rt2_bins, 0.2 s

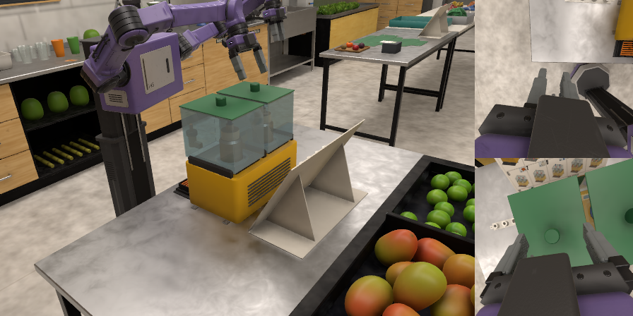R 556 -69 405, 41 -14 -90, -33 -95 0, 94. L 474 429 427, 27 -12 -96, -40 -92 0, 26. Base. Camera 1039 -1212 718, -39 80 -45, 91 42 -4

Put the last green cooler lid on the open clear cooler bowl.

0 129 99 142 128 128 128 0 128 128 128 128 128 128 186 128 128 128
